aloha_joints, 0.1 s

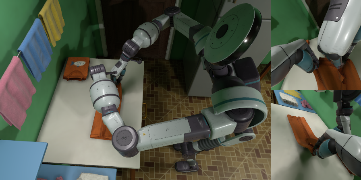R joints 88 67 -68 125 -117 56 -158, 628 -210 892, 0 0 -100, 80 60 0, 0, tips 22 58 152, 29 75 154, 6 57 153. L joints 107 16 -86 86 79 -53 0, 743 -207 890, -1 0 -100, -35 94 0, 0, tips 19 -44 152, 27 -56 152, 6 -58 153. Torso joints 416. Base. Camera 499 641 1963, 1 -59 -81, -100 -4 1
[1.864, 0.281, -1.498, 1.501, 1.375, -0.925, -0.003, 0.00, 0.019, -0.044, 0.152, 0.027, -0.056, 0.152, 0.006, -0.058, 0.153, 1.529, 1.172, -1.184, 2.180, -2.041, 0.981, -2.752, 0.00, 0.022, 0.058, 0.152, 0.029, 0.075, 0.154, 0.006, 0.057, 0.153, 0.416, 0.000, 0.000, 0.000]

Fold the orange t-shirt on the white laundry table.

[1.872, 0.294, -1.488, 1.513, 1.388, -0.940, -0.007, 0.00, 0.024, -0.068, 0.143, 0.029, -0.042, 0.146, 0.006, -0.053, 0.150, 1.543, 1.162, -1.176, 2.187, -2.033, 1.004, -2.742, 0.00, 0.025, 0.079, 0.142, 0.029, 0.058, 0.149, 0.007, 0.051, 0.150, 0.416, 0.000, 0.000, 0.000]
